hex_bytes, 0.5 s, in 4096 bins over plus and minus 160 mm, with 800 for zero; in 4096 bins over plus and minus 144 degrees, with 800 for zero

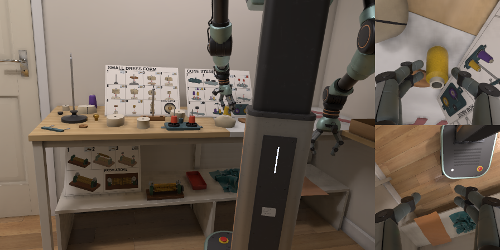R 585 384 1082, 0 100 0, -99 0 12, 59, tips 0 -39 145, 12 38 146, -12 38 146. L 245 325 1543, 23 97 12, -47 0 88, 49, tips 0 34 146, 12 -32 147, -12 -33 147. Base. Camera 1151, 2 27 96, 100 -6 0

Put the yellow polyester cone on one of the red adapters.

800800800800800800869800800800800800800800800800800800800800800800C258007A180180085E80080085D801800800800
